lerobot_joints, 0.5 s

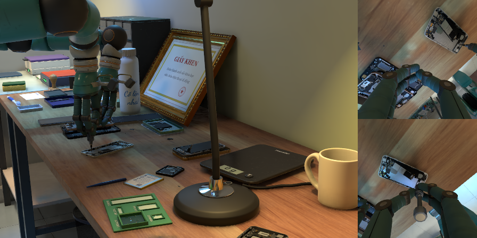R joints 116 52 -88 101 95 -77 -153, 499 -84 68, 0 -1 -100, -69 -72 0, 4, tips 0 -11 145, 12 10 146, -12 11 146. L joints 103 33 -65 59 -84 96 -90, 564 47 53, -28 -13 -95, -70 -65 29, 0, tips 0 5 145, 12 -3 147, -12 -5 146. Torso joints 382. Base. Camera 172 -1256 391, 43 87 -25, 90 -45 -2
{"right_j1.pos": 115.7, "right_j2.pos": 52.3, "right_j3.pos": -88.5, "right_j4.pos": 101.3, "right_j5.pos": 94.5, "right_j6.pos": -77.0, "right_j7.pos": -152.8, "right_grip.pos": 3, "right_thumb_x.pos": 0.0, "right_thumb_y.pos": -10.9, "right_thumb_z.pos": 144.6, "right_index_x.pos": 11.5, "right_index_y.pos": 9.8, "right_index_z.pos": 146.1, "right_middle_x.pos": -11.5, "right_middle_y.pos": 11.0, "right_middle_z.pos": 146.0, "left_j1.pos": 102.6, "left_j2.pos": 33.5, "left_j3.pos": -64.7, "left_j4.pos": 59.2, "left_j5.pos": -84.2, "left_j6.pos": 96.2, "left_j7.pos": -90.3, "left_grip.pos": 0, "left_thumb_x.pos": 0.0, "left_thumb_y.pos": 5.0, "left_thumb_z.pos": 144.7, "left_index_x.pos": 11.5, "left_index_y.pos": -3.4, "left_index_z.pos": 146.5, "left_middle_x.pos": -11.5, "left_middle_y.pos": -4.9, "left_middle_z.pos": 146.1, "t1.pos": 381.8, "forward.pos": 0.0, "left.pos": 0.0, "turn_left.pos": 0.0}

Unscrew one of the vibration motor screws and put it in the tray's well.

{"right_j1.pos": 115.3, "right_j2.pos": 52.0, "right_j3.pos": -88.6, "right_j4.pos": 101.1, "right_j5.pos": 94.1, "right_j6.pos": -76.7, "right_j7.pos": -152.8, "right_grip.pos": 0, "right_thumb_x.pos": 0.0, "right_thumb_y.pos": 9.8, "right_thumb_z.pos": 133.8, "right_index_x.pos": 11.5, "right_index_y.pos": -6.0, "right_index_z.pos": 138.3, "right_middle_x.pos": -11.5, "right_middle_y.pos": -5.3, "right_middle_z.pos": 138.7, "left_j1.pos": 102.6, "left_j2.pos": 33.4, "left_j3.pos": -64.7, "left_j4.pos": 59.1, "left_j5.pos": -84.2, "left_j6.pos": 96.2, "left_j7.pos": -90.4, "left_grip.pos": 0, "left_thumb_x.pos": 0.0, "left_thumb_y.pos": 2.8, "left_thumb_z.pos": 144.2, "left_index_x.pos": 11.5, "left_index_y.pos": -1.3, "left_index_z.pos": 145.9, "left_middle_x.pos": -11.5, "left_middle_y.pos": -3.8, "left_middle_z.pos": 145.5, "t1.pos": 381.7, "forward.pos": 0.2, "left.pos": 0.0, "turn_left.pos": 0.0}
